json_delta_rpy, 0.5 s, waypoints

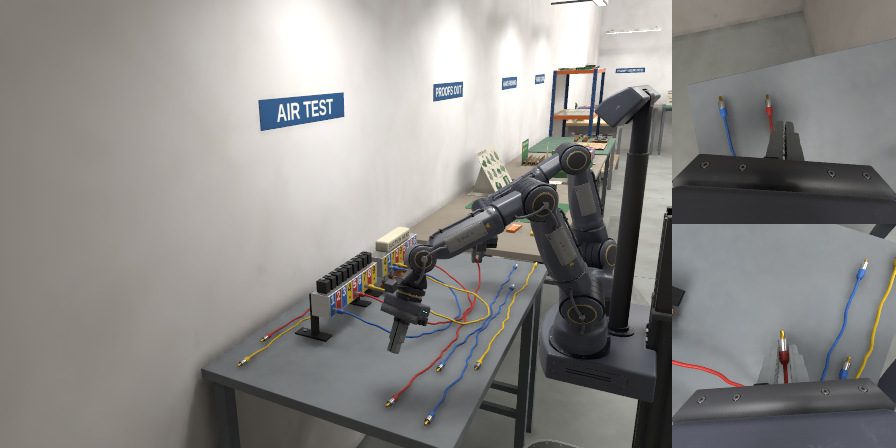R 434 -125 101, 19 -38 -90, -90 -44 0, 13. L 425 607 116, 13 40 -91, 95 -32 0, 2. Base. Camera -42 1629 746, 50 -82 -27, -86 -51 -4

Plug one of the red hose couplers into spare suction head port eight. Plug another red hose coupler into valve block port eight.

{"right": {"position": {"x": 0.3, "y": 0.1, "z": 0.1}, "grip": 0.00}, "left": {"position": {"x": -18.1, "y": 44.1, "z": -61.7}, "rotation": {"roll": -0.1, "pitch": -0.1, "yaw": 12.0}, "grip": 0.22}, "base": {"forward": -0.1, "left": 0.0, "turn_left": 0.0}}
